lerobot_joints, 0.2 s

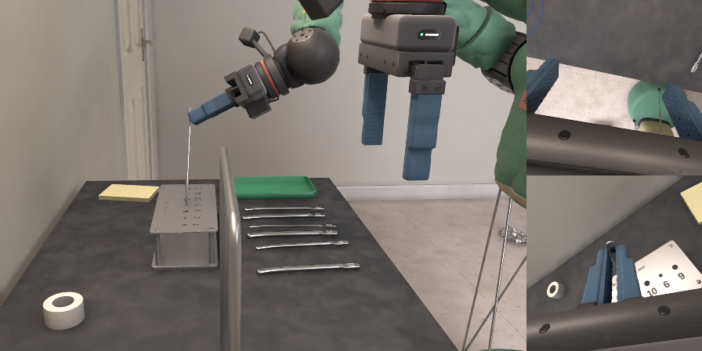R joints 123 3 -122 96 56 -69 -48, 874 177 207, 87 -9 -48, -25 -92 -29, 7. L joints 82 72 -57 102 93 -115 30, 686 563 252, 0 0 -100, 0 -100 0, 110. Torso joints 510. Camera 863 1027 374, -11 -95 -30, -99 11 2
{"right_j1.pos": 122.7, "right_j2.pos": 2.6, "right_j3.pos": -122.0, "right_j4.pos": 96.2, "right_j5.pos": 55.6, "right_j6.pos": -69.3, "right_j7.pos": -48.1, "right_grip.pos": 6, "left_j1.pos": 81.8, "left_j2.pos": 72.1, "left_j3.pos": -56.5, "left_j4.pos": 101.9, "left_j5.pos": 92.5, "left_j6.pos": -115.4, "left_j7.pos": 29.6, "left_grip.pos": 100, "t1.pos": 510.1}

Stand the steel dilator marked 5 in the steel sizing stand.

{"right_j1.pos": 122.5, "right_j2.pos": 2.5, "right_j3.pos": -122.1, "right_j4.pos": 96.1, "right_j5.pos": 55.4, "right_j6.pos": -69.3, "right_j7.pos": -48.0, "right_grip.pos": 0, "left_j1.pos": 81.8, "left_j2.pos": 72.1, "left_j3.pos": -56.5, "left_j4.pos": 101.9, "left_j5.pos": 92.5, "left_j6.pos": -115.4, "left_j7.pos": 29.6, "left_grip.pos": 100, "t1.pos": 510.1}
